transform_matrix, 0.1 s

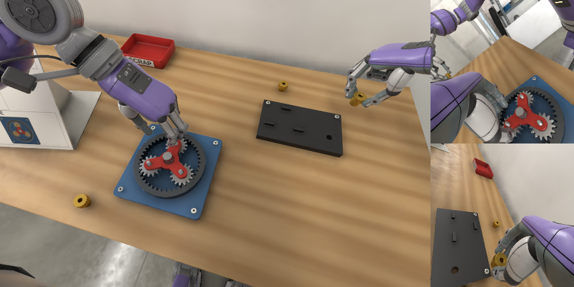R 532 -203 107, 0 1 -100, 65 76 0, 20, tips 15 29 124, 24 63 125, 7 64 125, -10 42 56. L 332 174 103, 1 0 -100, 6 100 0, 36, tips 15 -22 124, 24 -72 125, 6 -72 125, -10 -40 66. Base. Head 15 60. Camera 162 18 420, 49 13 -86, 26 -96 0
right matrix: -0.763 0.646 0.000 0.532 0.646 0.763 0.006 -0.203 0.004 0.005 -1.000 0.107; gripper: 0.020; thumb: 0.015 0.029 0.124; index: 0.024 0.063 0.125; middle: 0.007 0.064 0.125; ring: -0.010 0.042 0.056
left matrix: -0.998 0.061 0.008 0.332 0.061 0.998 0.002 0.174 -0.008 0.002 -1.000 0.103; gripper: 0.036; thumb: 0.015 -0.022 0.124; index: 0.024 -0.072 0.125; middle: 0.006 -0.072 0.125; ring: -0.010 -0.040 0.066
base: 0.000 0.000 0.000
head: 0.267 1.043

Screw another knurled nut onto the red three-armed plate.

right gripper: 0.005; thumb: 0.017 0.040 0.121; index: 0.023 0.059 0.124; middle: 0.006 0.058 0.123; ring: -0.010 0.043 0.056
left matrix: -0.985 0.173 0.000 0.317 0.173 0.985 -0.001 0.164 0.000 -0.001 -1.000 0.102; thumb: 0.015 -0.021 0.125; ring: -0.010 -0.041 0.066
